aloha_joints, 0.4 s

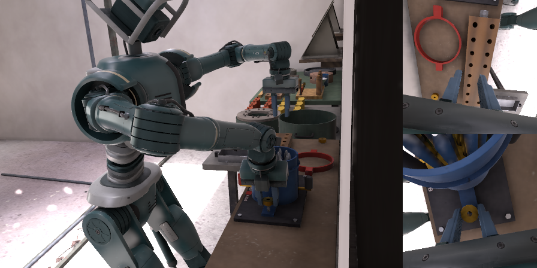R joints 96 44 -113 113 -84 53 -26, 411 -106 50, 1 34 -94, 100 0 1, 28. L joints 101 69 -92 117 -83 96 -49, 391 302 171, 0 1 -100, -99 14 0, 30. Torso joints 409. Base. Camera 585 -1039 540, -33 90 -30, 94 32 -8
[1.765, 1.201, -1.609, 2.041, -1.447, 1.671, -0.863, 0.27, 1.684, 0.774, -1.971, 1.966, -1.469, 0.920, -0.458, 0.26, 0.409, 0.000, 0.000, 0.000]

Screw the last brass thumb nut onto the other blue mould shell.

[1.765, 1.201, -1.609, 2.041, -1.447, 1.671, -0.863, 0.27, 1.664, 0.768, -1.979, 1.958, -1.488, 0.904, -0.456, 0.00, 0.409, 0.000, 0.000, 0.000]
